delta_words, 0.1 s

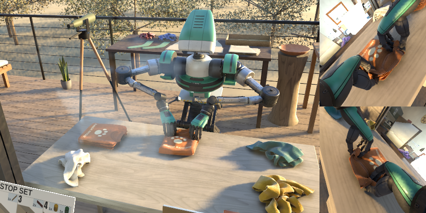R 40 913 1480, 8 99 -12, 31 -14 -94, 16, tips 16 29 125, 21 60 125, 4 60 125, -13 53 122, -27 53 109. L 160 913 1443, -11 99 -6, 67 12 74, 14, tips 16 -32 125, 21 -58 126, 4 -62 125, -13 -54 122, -28 -53 109. Base. Camera 1733, -2 45 89, 100 4 0

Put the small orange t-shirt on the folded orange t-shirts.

R left 3 down 5 near 2 tipaway 1 close 16t499504499i500499500m500498500r501498500l500499500 L down 5 near 3 tipaway 1 tipright 1 close 14t499494499i500502499m500504500r500505500l501503500
